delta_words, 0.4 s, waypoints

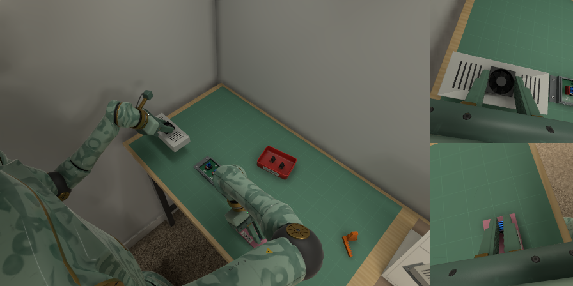R 105 795 283, 40 78 -48, -76 -1 -65, 9. L -200 727 669, 49 75 44, 68 -1 -74, 39. Base. Camera 832, -2 78 63, 100 3 0

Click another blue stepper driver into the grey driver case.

R left 7 up 37 away 22 ccw 11 close 9 L right 0 tipaway 0 close 10 B500500500
